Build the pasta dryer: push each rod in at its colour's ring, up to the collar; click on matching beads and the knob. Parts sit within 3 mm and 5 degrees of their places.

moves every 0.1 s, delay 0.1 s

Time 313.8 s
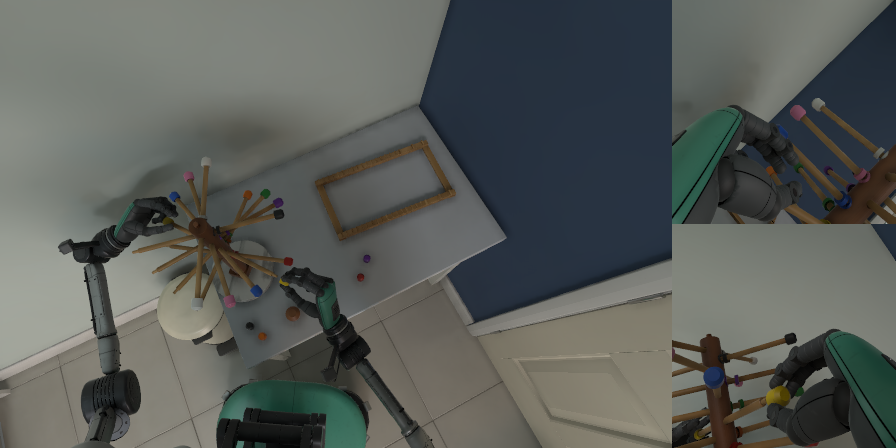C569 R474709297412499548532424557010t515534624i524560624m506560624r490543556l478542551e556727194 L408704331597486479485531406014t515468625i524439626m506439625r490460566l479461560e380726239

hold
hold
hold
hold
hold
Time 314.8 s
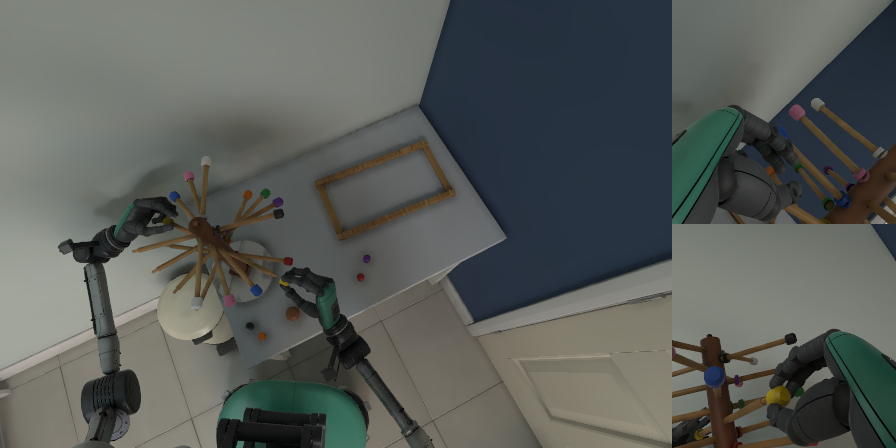C569 R474709297412499548532424557010t515534624i524560624m506560624r490543556l478542551e556727194 L407704331597486479485531406014t515468625i524439626m506439625r490460566l479461560e380726239

hold
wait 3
R497498502499498498500 L500499500
R494497503498498497500 L501498499
R493497503
R493499503500499499500
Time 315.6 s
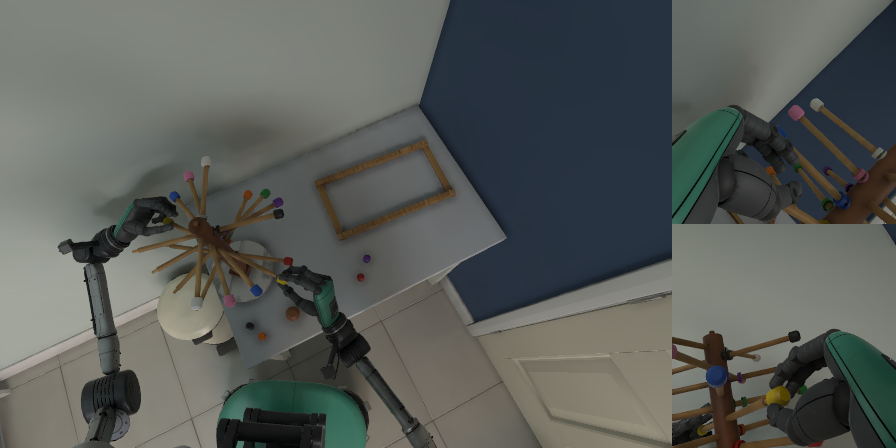C569 R473708298411501546529424558010t515534624i524560624m506560624r490543556l478542551e557727195 L408703331597486479485531406014t515468625i524439626m506439625r490460566l479461560e381726239

R492500504
R492500504
R495499503
hold
R499500500
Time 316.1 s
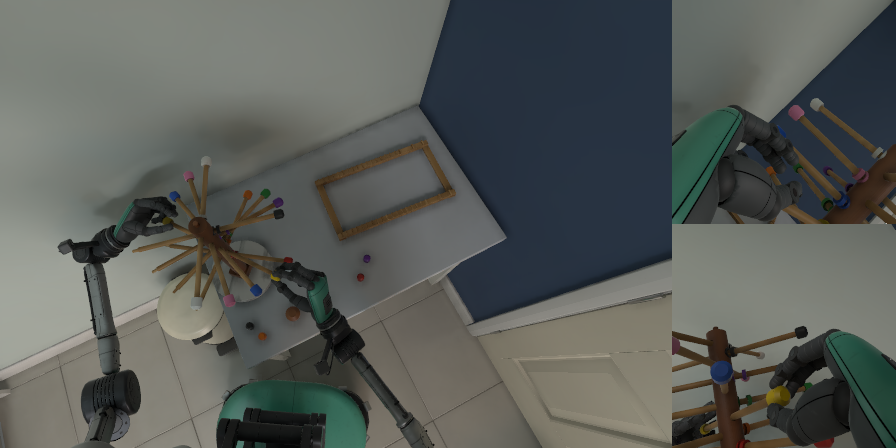C569 R469708300411502545528424558010t515534624i524560624m506560624r490543556l478542551e554728198 L408703331597486479485531406014t515468625i524439626m506439625r490460566l479461560e380726239

Lr499499500
Rt502510497i498493498m500496499
Rt501503499i499498499m500499499
Rt500499500i500501500m500501500 Lr500500501
Rt500499500
Rt500498500i500502500m500502500 Lr500500502
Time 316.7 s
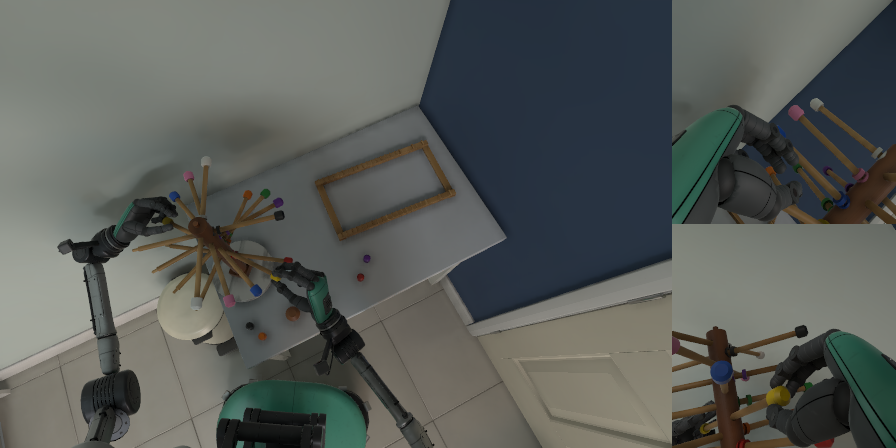C569 R469708300411502545528424558013t515533624i524561625m506560624r490543556l478542551e554728198 L408703331597486479485531406014t515468625i524439626m506439625r490459565l479461560e380726239

Rt500498500i500502500m500503500
Rt500494500i500506500m500507500r500499501l500499501 L500500500r500500501
Rt500491500i500509500m500510500r500499502l500500503
Ri500507501m500508501r500498506l500499504
Rt500495501i500504501r500499504l501497504
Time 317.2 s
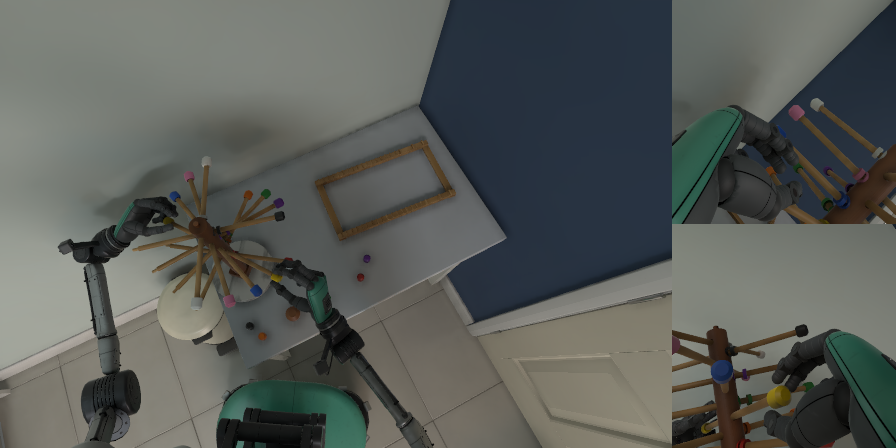C569 R469708300411502545528424558029t515525624i524569625m506570624r490542558l478541553e554728198 L408703331597486479485531406014t515468625i524439626m506439625r490459567l479461560e381726239

Rr500499507l501498505 Lr500500499
Ri500501500
R499499499500501501500r500499503 L500499500
R494496498503505506500r500500501l501500501 L499497500501499502500
R489492498505509511500r500500501 L499495500502499503500
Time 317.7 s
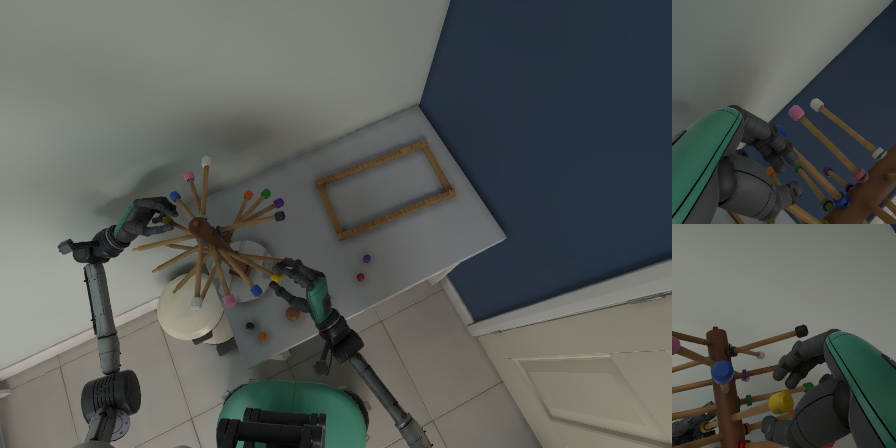C569 R469708300412501547530424558035t515522625i524572625m506572625r490540565l478539559e554728198 L408703331597486479485531406014t515468625i524439626m506439625r490459566l479461560e381726239

R486490498506511513500
R486490498506511512500l500500501 L500499499500500501500
R489494500504507508500 L502500499
R492498502 L505500498
R492500504 L507500497
